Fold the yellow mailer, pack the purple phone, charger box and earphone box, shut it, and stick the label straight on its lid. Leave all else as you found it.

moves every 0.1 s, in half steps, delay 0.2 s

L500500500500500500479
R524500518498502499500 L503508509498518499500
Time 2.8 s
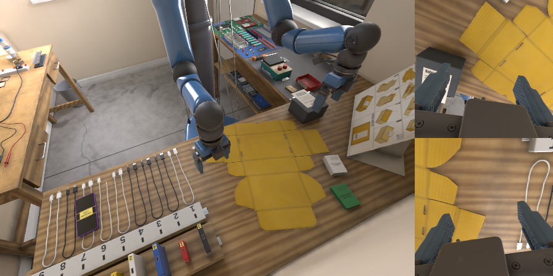C552 R496646334500600500416500446094e471604408 L599625380500600500416500446094e571591451

R563500548495504496500 L511520526495548496466
R586502568493504496500 L516528538495566496500
R593502572493504496500 L517528541497570497469
R593502572 L517528541499570498500
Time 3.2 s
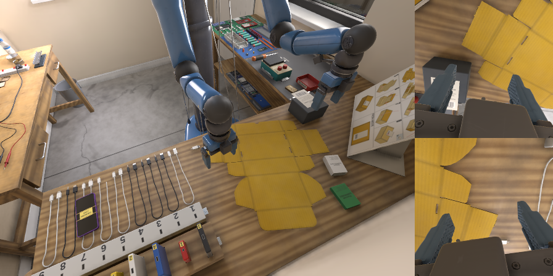C552 R507647343502600497414500448094e474607415 L601629384501600497403501475063e571596456

R592504570499502498500 L516530538501570496485
R590504567499504496500 L514532536503570497500
R590504567501504496500 L514530536502570499486
R590502569 L514530538502570499500
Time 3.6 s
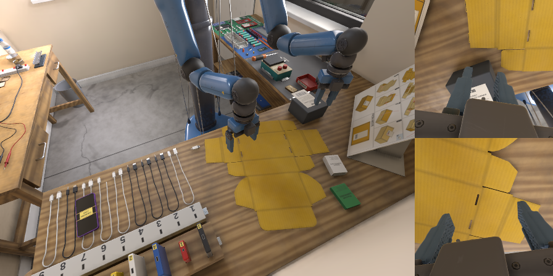C552 R528647359504600494413500451094e479609424 L604636393502600497404503528034e570601464

R592502570502502499500 L516530538502570499488
R594502570504504499500 L517530539502570499500
R592502570506506502496 L516530538502570499493
R592502568505506504500 L516530538504570499500
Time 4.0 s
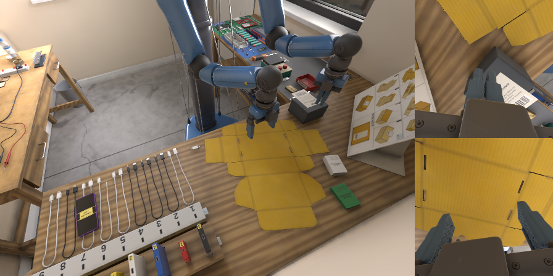C552 R548648374504600496412501453094e487608427 L608642402501600498432502573007e570605470

R590504567506504506500 L516530538504570501500
R565502549505504504500 L510522528502552501500
R527498523 L505508512500522500500
R503498505
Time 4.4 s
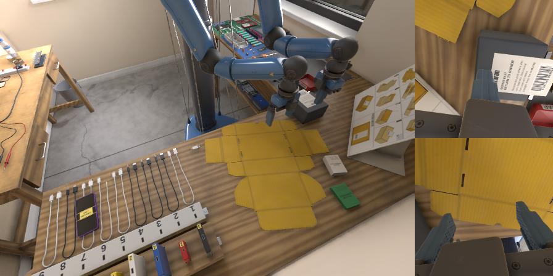C552 R567649388500600499410499456090e498603428 L611649409500600500474500597000e570607475

hold
hold
hold
hold
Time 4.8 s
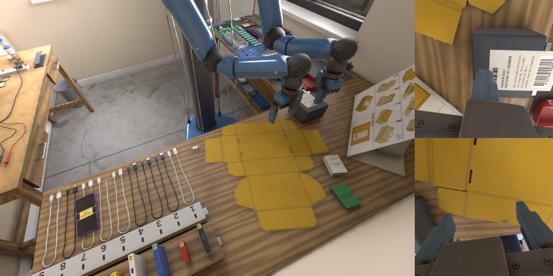C552 R567648388500600500410500457090e499603428 L611649409500600500476500597000e570607476

B501499498
B505493488
B512482472
B519472458
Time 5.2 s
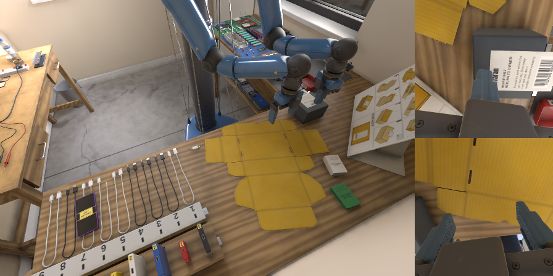C552 R566648387500600499409500458090e497603426 L610649407500600499477501597000e569607473

B521469453
B518473459
B512483473
hold
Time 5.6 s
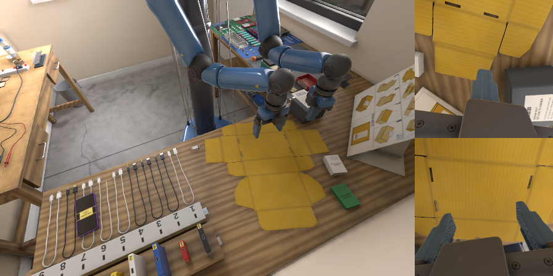C552 R543649363501600500405501470090e481603413 L590649377500600500490500600000e559607450

hold
hold
R504498503500500502500
hold
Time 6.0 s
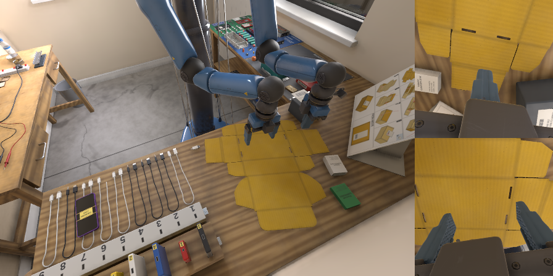C552 R542648363500600499404500471090e480603412 L588649377500600499491501600000e557607448

hold
hold
hold
hold
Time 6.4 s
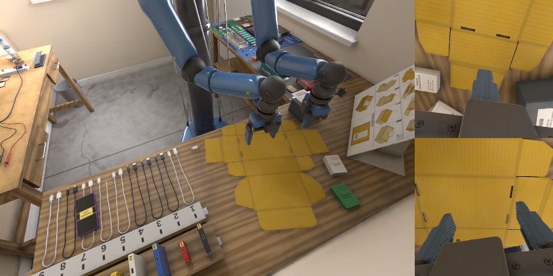C552 R540649361500600500404500472090e480603411 L587649375500600500492500600000e557607447

hold
E505500
E524499
E548499
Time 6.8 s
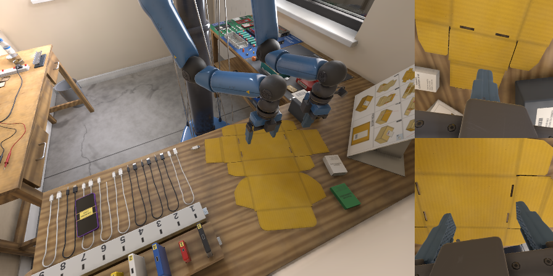C552 R541648362500600500404500471090e480603411 L588649376500600500492500600000e557607448

E561498
E553499
hold
hold
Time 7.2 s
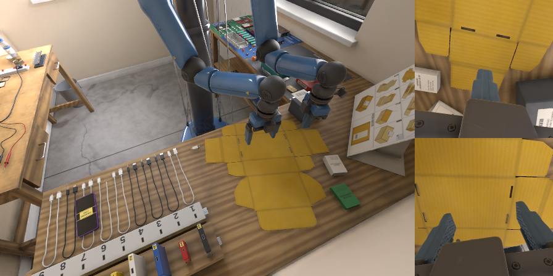C552 R541648362500600500404500471090e480603411 L588649375500600500492500600000e557607447

hold
hold
hold
hold
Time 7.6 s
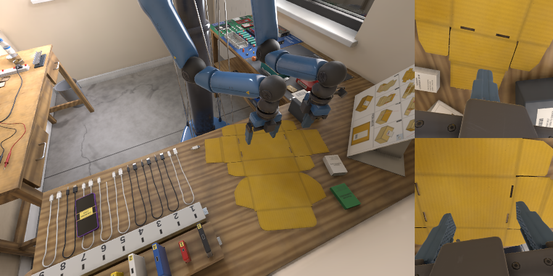C552 R541648362500600500404500471090e480603411 L588649375500600500492500600000e557607448

hold
R500496500 L500494500
R500484500e500484500 L500484500e500484500
R500472500e500472500 L500474500e500472500
R500474500e500472500 L500474500e500472500
R499486502e500484500 L499486502e500484500
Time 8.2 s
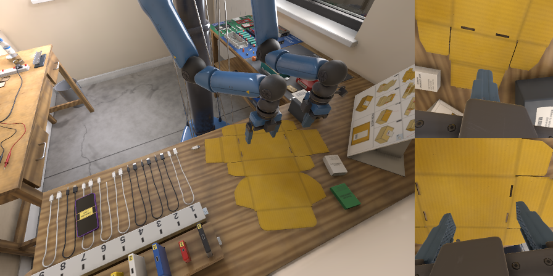C552 R541646361500600500404500471090e480599411 L588646375500600500492500600000e557604447

hold
hold
hold
hold
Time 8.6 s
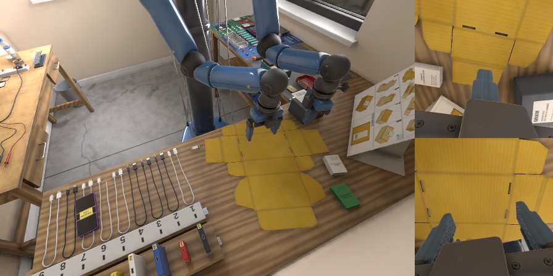C552 R541643362500600500404500471090e480597411 L588644376500600500492500600000e557602448

R499542502 L499542502
R498586504 L498586504
R498606506 L498604504
R498602504 L499600502
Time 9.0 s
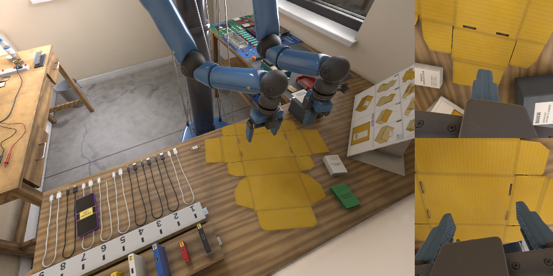C552 R541650362500600500404500471090e479598412 L588650376500600500492500600000e557603449

R499580502 L499578502
R500550500 L500548500
R499528502 L500528500
R499518502 L499518502
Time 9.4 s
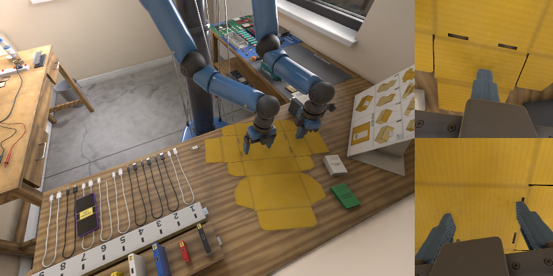C552 R541670362499600500404500471090e480597412 L588670376500600500492500600000e557603449

R500508500 L500508500
hold
L500498500500502500500
hold
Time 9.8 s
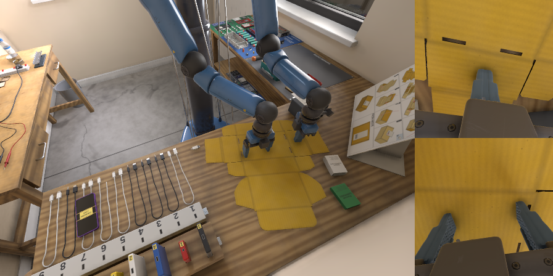C552 R541673362500600500404500471090e480597411 L588673376500600500492500600000e557603449

hold
hold
L500500500
hold
R498500499
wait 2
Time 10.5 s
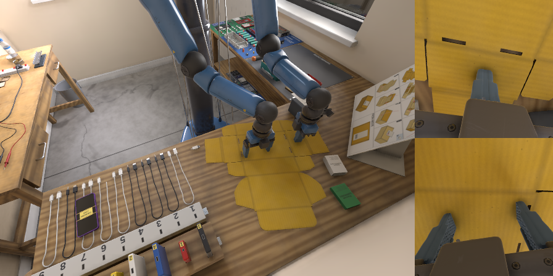C552 R541673362500600500404500471090e480597411 L588673376500600500493500600000e557603449

hold
R500502500 L500502500
R500506500 L500506500
L500506500
hold
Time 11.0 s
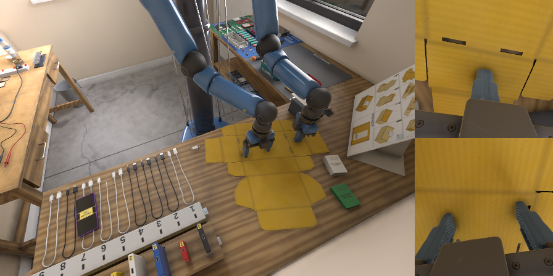C552 R541673362500600500404500471089e480597411 L588673376500600500493500600000e557602449

hold
R500510500 L500510500
R500514500 L500512500
L500514500
hold
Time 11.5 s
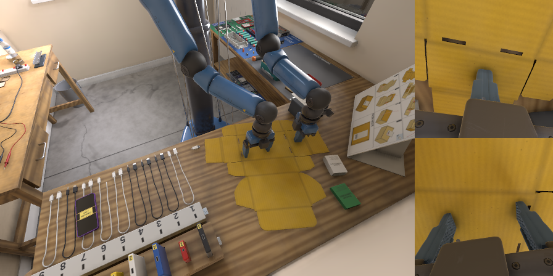C552 R541673362500600500404500471089e481597411 L588673376500600499493501600000e557602448

hold
R489512500 L491510501502498501500
R477512499 L478508501
R458512497500496500500 L455508503500496500500
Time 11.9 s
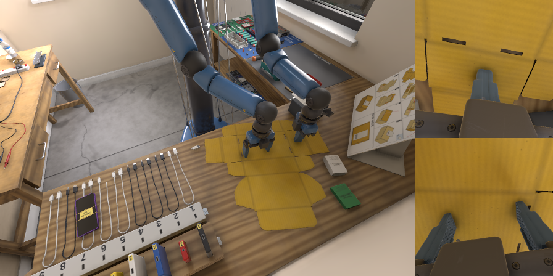C552 R540673362500600500404500471089e480597411 L587673376500600500492500600000e557602449

R441512496500494500500 L439508506500494500500
R437512504502492501500 L434508517502492501500
R446512509502488501500 L440508529502488501500
R460512518500484500500 L452508540501486503500
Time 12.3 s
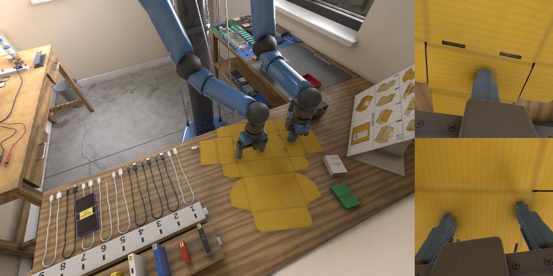C552 R531673362500600500405500468089e472602415 L577673377501600500488501599000e552605453

R471512522500482500500 L463508550501484503500
R480512526500482500500 L467508556502482501500
R482512527502482501500 L468508558502480501500
R481512529502480501500 L467508558502480501500
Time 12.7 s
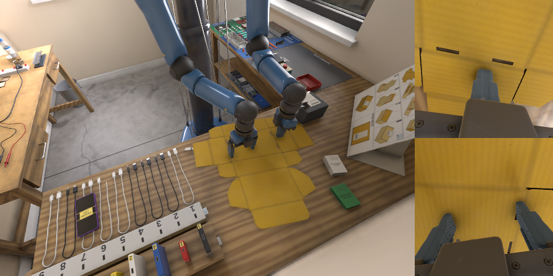C552 R525673365500600499410500456089e466605420 L569673387501600499476501597000e547609464

R479512528502480501500 L463508556502482501500
R474512526502482501500 L458508552502482501500
R471512522502484501500 L459506545504484502500
R480512515502490501500 L472490529504490502500
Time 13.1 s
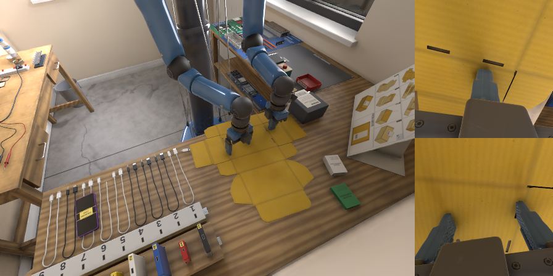C552 R521673370500600499418500443089e462607424 L561673398501600499462502592000e544611476

R491512507 L486472512499498502517
L482458507482504501500
L462454517466508503530
L426458536450512505500
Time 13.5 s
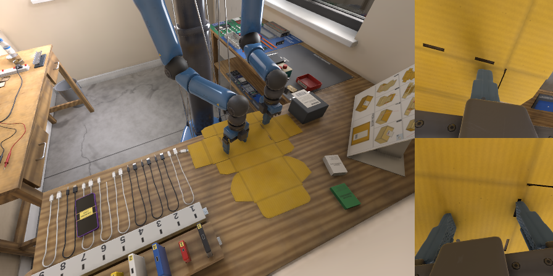C552 R519673372500600500420500440089e460608426 L556668402500600494459506591000e542611484

L395464551441514505535
L397478552443514506500
L410496546449514508518
L422510539455512509500
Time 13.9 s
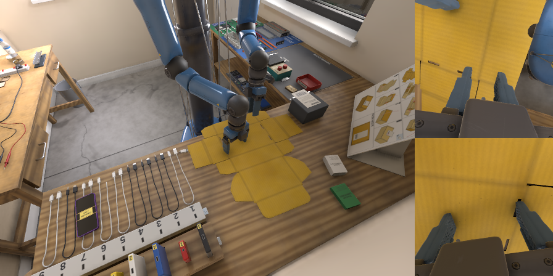C552 R519673372500600499420500440089e460608426 L537660412494590456467540585041e543605517

L431518534457512510500
L446524520461512509500
L460532507468512508500
L475546493481508505500
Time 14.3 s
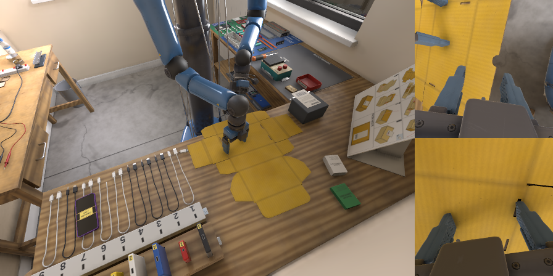C552 R519673372500600500420500440089e460608426 L523664418484570431471564571053e560597529

L486558483
L493542486500500500500
hold
hold
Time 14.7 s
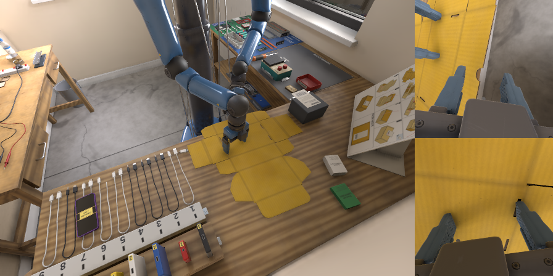C552 R519673372500600500420500440089e460608426 L519674416481564425472569566053e561600524

L500500500
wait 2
L500500496
hold
L499500497
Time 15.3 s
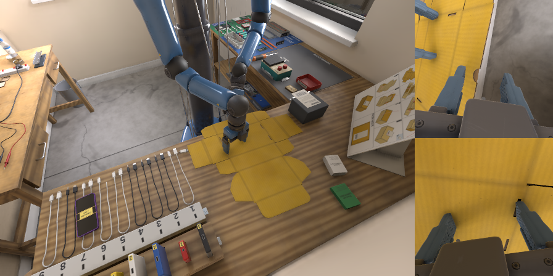C552 R519673372500600500420500440089e460608426 L519674416481564426472569567053e561600524

hold
hold
L508502491501500498500
L519502482499500497500
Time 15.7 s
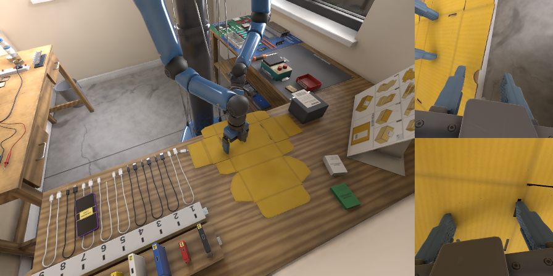C552 R519673372500600500420500440089e460608426 L519674416481564425472569567053e561600523

L525500478497500497500
L528500475
L529498473497502497500
L525496476498502495500
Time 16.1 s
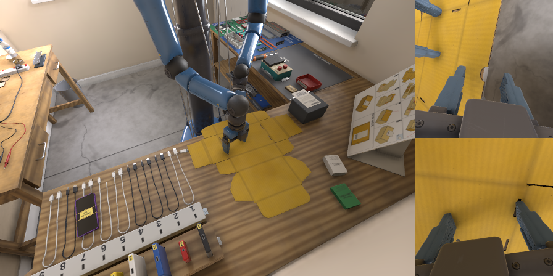C552 R519673372500600500420500440089e460608426 L523674412482564425473570566053e553601524

L519496486
L512492492505500498497
L506480496512498498500
L504466495517496501500
